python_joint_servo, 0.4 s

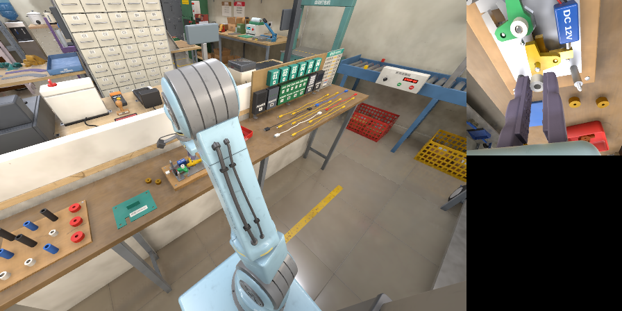R joints -12 21 -20 105 -9 65 60, 524 -30 78, 0 -1 -100, 100 2 0, 13. Torso joints 367. Base. Camera 7 136 541, 60 -44 -67, -59 -81 0
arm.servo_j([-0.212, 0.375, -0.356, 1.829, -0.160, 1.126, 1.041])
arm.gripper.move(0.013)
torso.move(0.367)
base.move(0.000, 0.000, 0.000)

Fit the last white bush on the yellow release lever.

arm.servo_j([-0.212, 0.382, -0.353, 1.841, -0.149, 1.106, 1.045])
arm.gripper.move(0.000)
base.move(0.000, 0.000, 0.001)
